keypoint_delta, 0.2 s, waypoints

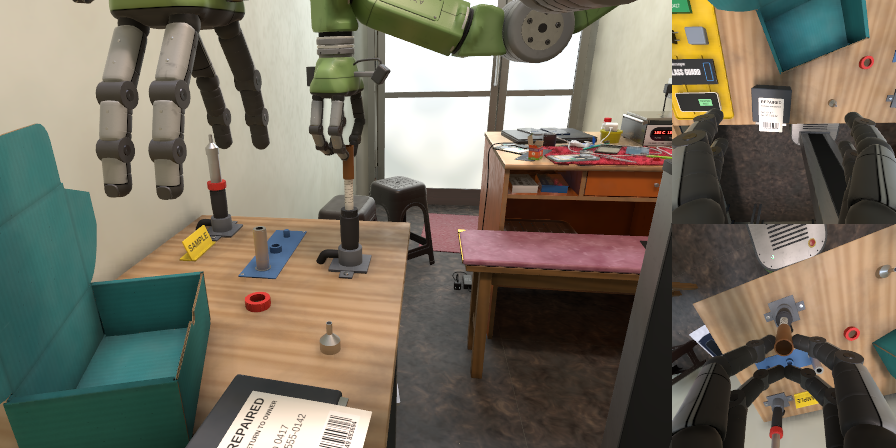R 0 161 771, 0 100 1, -47 1 -88, 13, tips 18 -14 146, 18 15 146, -18 6 142, -18 -6 142. L -106 71 349, 0 100 0, 23 0 97, 126, tips 18 74 147, 18 -74 147, -18 -74 147, -18 74 147. Base. Camera 374, -1 36 93, 100 3 0

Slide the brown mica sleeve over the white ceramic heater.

R500505502494499486506499509t500512495i500483493m500491496r500508497 L500500500500500500500500500 B500500500
